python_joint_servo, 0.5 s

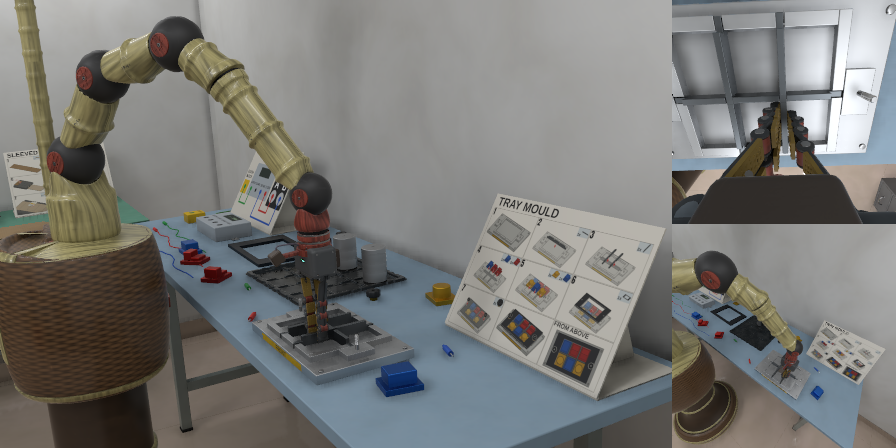R joints 52 34 31 76 -1 39 -57, 428 -505 845, -1 0 -100, 9 -100 0, 7. Torso joints 252. Base. Camera -10 -1777 1376, 35 91 -23, 93 -37 -7
arm.servo_j([0.902, 0.601, 0.542, 1.321, -0.010, 0.677, -0.986])
arm.gripper.move(0.007)
torso.move(0.252)
base.move(0.000, 0.000, 0.000)

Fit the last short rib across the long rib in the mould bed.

arm.servo_j([0.903, 0.609, 0.545, 1.317, -0.003, 0.668, -0.994])
arm.gripper.move(0.022)
